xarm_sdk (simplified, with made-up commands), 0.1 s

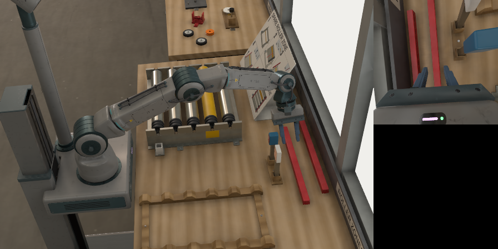R 769 42 75, 11 -34 -93, -99 0 -12, 40. Base. Camera 392 -1305 1367, 0 75 -66, 100 -6 -7
arm.set_servo_cartesian([769.1, 41.9, 75.5, -172.8, -19.8, -92.7])
arm.set_gripper_position(313)
base.move(0.0, 0.0, 0.0)

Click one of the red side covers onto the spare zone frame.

arm.set_servo_cartesian([770.4, 34.1, 57.3, -172.8, -19.8, -92.7])
base.move(0.2, 0.0, 0.0)
